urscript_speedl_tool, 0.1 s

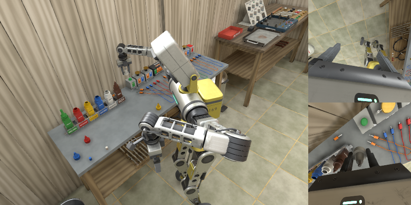R -306 884 1419, 0 100 0, 92 0 40, 39. L -64 735 501, 0 100 0, -23 0 97, 110. Base. Camera 1095, -6 65 76, 100 9 0

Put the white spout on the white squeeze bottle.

speedl(in_tool([-0.028, -0.060, -0.056, 0.00, 0.00, -0.61]), a=5) # right
rq_move(184) # right
speedl(in_tool([0.000, 0.000, 0.000, 0.00, 0.00, 0.00]), a=5) # left
rq_move(0) # left
set_base([0.000, 0.000, 0.00])
